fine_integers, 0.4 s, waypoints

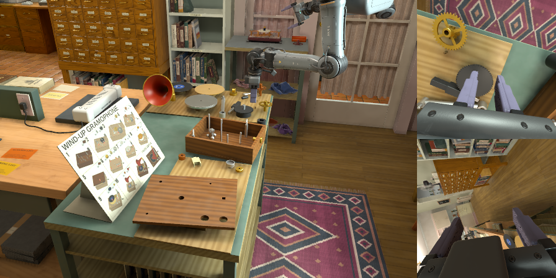R 505 -258 391, 88 -2 -47, -47 -7 -88, 94. L 328 271 111, 0 -1 -100, -58 82 -1, 33. Base. Camera -640 1614 798, 60 -63 -49, -73 -69 -1
50504,-25844,39069,-16182,15317,-9886,9400,32759,27068,11084,9517,-29928,110,3287,0,0,0

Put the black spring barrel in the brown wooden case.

50524,-25836,39079,-16183,15315,-9888,9400,36837,27775,10882,13156,-28469,19,3287,-7,28,2
